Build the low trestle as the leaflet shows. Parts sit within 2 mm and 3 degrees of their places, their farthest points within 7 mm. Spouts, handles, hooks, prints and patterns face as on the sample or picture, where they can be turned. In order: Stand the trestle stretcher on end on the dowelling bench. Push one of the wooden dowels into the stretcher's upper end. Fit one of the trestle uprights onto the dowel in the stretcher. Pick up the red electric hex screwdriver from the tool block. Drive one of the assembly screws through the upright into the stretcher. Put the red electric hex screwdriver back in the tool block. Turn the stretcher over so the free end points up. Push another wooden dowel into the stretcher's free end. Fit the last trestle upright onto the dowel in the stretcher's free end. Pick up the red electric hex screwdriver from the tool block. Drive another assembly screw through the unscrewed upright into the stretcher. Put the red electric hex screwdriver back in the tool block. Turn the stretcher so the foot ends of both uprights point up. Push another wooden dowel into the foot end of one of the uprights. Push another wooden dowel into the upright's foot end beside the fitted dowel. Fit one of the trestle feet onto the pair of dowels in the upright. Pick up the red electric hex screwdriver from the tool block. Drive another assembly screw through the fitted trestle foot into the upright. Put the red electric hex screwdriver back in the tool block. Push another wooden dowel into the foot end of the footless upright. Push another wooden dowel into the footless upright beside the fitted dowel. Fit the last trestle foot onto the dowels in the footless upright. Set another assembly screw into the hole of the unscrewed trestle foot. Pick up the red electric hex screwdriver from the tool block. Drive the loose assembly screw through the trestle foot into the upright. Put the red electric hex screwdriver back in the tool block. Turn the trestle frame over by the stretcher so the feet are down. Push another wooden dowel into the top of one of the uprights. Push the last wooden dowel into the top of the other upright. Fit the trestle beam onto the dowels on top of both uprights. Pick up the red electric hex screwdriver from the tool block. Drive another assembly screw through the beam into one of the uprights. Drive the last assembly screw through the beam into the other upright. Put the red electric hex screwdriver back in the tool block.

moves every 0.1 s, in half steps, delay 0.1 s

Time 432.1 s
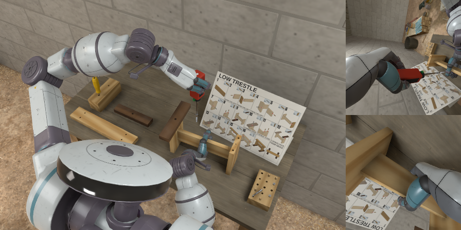C550 R523781450543484589506599515024t522529650i530580651m507566651e524818310 L501687446549573548430499572035t522471653i529415654m506416654e357689455

L418504550500500502500e424524465
L428508544e434520466
L457520527e456516477
L484528508
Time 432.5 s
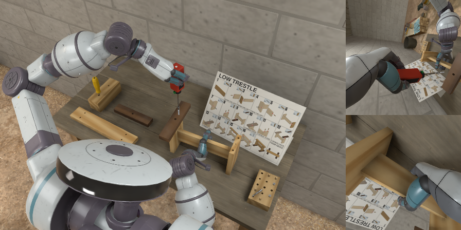C550 R523781450543484589506599515024t522529650i530580651m507566651e524818310 L487688455549573548431499572035t522471653i529415654m506416654e343693448

L500520500
hold
hold
hold
